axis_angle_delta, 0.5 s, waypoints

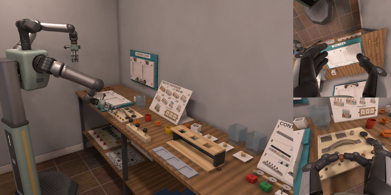R 582 -303 896, 74 -54 -41, -57 -82 5, 9, tips 0 -17 129, 23 83 143, 0 10 131, -23 89 140. L 577 191 1272, -1 0 -100, 63 77 -1, 76, tips 0 48 145, 23 -46 147, 0 -46 146, -23 -46 147. Base. Camera -685 -1700 1619, 74 59 -32, 63 -78 0

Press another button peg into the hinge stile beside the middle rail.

right position: 0.9 -0.1 -2.2; rotation: -0.36 -0.32 -0.88 12.1; gripper: 0.0; thumb: 0.0 0.3 -0.1; index: 0.0 0.0 0.0; middle: 0.0 -0.4 -0.2; ring: 0.0 0.3 -0.2
left position: 0.0 0.1 0.0; gripper: 7.6; thumb: 0.0 0.0 0.0; index: 0.0 0.0 0.0; middle: 0.0 0.0 0.0; ring: 0.0 0.0 0.0
base: 0.0 0.0 0.0
